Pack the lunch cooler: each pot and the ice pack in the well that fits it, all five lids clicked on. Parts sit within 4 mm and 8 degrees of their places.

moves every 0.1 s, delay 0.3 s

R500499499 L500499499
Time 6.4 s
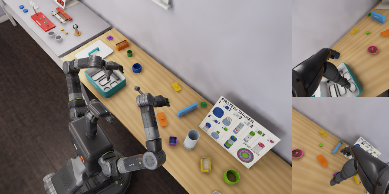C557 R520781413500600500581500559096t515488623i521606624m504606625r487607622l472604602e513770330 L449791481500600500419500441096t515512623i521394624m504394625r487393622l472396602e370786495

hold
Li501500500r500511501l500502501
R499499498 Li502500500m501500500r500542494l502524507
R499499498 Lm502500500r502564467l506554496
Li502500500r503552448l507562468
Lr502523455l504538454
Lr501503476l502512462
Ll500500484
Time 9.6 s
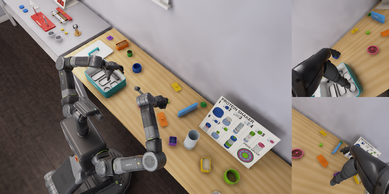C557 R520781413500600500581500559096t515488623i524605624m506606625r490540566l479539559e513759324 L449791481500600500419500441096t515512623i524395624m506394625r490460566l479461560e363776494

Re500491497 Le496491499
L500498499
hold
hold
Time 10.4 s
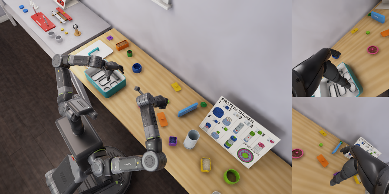C557 R520781413500600500581500558096t515488623i524605624m506606625r490540566l479539559e513752322 L449791481500600500419500441096t515512623i524395624m506394625r490460566l479461560e359770493

B500499499
B505493494
B512483483
B520470471
B527459461
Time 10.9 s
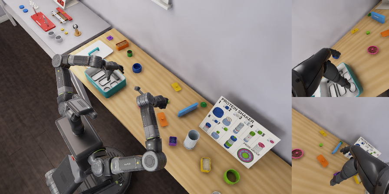C557 R520781412500600500581500558096t515488623i524605624m506606625r490540566l479539559e513752321 L449791481500600500419500442096t515512623i524395624m506394625r490460566l479461560e361770493

B532451456
B533449453
B531450454
B528455458
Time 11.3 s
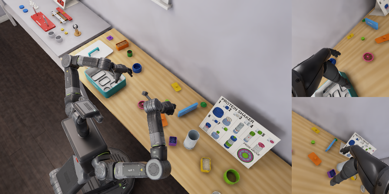C557 R535780399500600499585500552096t515488623i524605624m506606625r490540566l479539559e522753308 L469790473500600500415500448096t515512623i524395624m506394625r490460566l479461560e382769491

B523464466
B517475475
B508488488
hold
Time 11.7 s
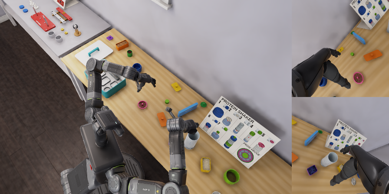C557 R562781371499600500591501541096t515488623i524605624m506606625r490540566l479539559e535752284 L507791453499600500409499459096t515512623i524395624m506394625r490460566l479461560e420770483

hold
hold
hold
hold
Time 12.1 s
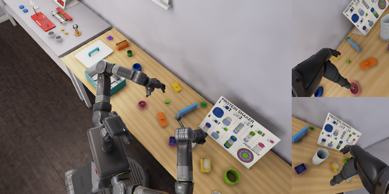C557 R570781361499600500593501536096t515488623i524605624m506606625r490540566l479539559e539752276 L518791445499600500407499464096t515512623i524395624m506394625r490460566l479461560e433770479

hold
hold
hold
Rt500502500i500496501m500498500 L502501499501503499500t500498500i500504501m500502500
